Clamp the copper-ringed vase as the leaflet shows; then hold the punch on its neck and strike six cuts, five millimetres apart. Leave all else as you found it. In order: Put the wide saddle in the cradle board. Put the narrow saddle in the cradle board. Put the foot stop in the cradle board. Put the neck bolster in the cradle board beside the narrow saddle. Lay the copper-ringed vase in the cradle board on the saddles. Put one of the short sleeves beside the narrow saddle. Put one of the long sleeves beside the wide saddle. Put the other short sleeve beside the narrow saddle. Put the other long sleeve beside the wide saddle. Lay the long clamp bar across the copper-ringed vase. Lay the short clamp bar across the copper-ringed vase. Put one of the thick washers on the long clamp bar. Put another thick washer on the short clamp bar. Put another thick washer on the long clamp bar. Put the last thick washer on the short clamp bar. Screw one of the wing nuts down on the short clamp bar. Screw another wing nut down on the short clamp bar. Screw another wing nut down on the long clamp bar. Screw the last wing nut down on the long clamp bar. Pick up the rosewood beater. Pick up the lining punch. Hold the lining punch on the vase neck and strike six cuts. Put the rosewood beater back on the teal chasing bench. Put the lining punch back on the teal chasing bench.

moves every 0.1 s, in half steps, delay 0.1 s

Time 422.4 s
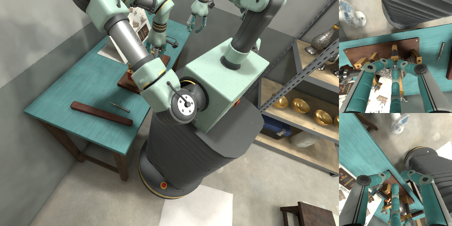C556 R557621479500600500510500400028t500478647i519511647m481511647e624580484 L506632419500600499502499400012t500513648i513494646m487493647e461550370

L501456498502486501500t500503500i503497500m497498500
L499474498500468500500t500503499i504497500m496497500
L499492496500428500500t500508499i505496500m495497500
L499498498500390500500m497498500
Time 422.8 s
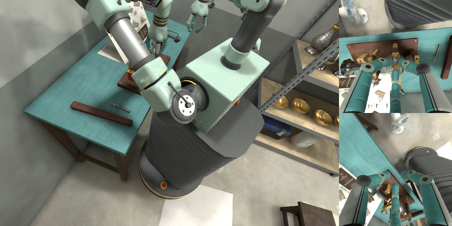C556 R557621479500600500510500400028t500478647i519511647m481511647e624580484 L506626419500600500513500401019t500516647i516492646m484491647e462546368

L501498498500362500500e508492500
L501498496500352500500
L501498496500350500500
L501498496502350501500
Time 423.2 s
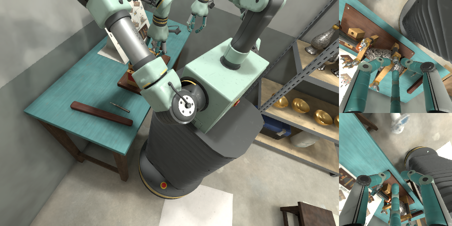C556 R557621479500600500510500400028t500478647i519511647m481511647e624580484 L506626419500600500578500438028t500522647i519490646m482489647e463545368

L501498496500350500500
L501498496500348500500e511486499
L501498498500348500500
L501496498502348501500
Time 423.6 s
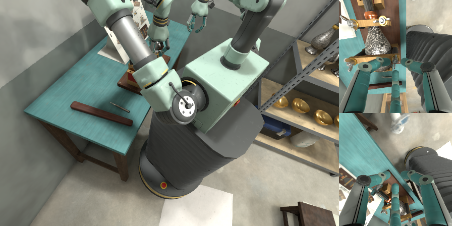C556 R557621479500600500510500400028t500478647i519511647m481511647e624580484 L506626419500600500598500520028t500522647i519490646m482489647e464544368

L501496496502350501500
L499498496502350501500
L499498496500350500500e516484500
L499498498500350500500
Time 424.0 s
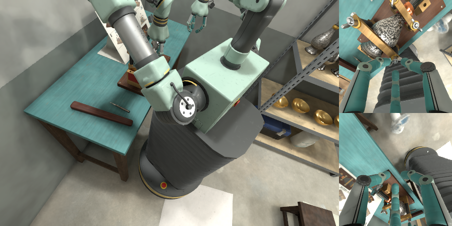C556 R557621479500600500510500400028t500478647i519511647m481511647e624580484 L506626419500600500547500588028t500522647i519490646m482489647e466541367

L501498498500348500500
L501498498500348500500
L501498496500348500500e523478500
L501496496502350501500
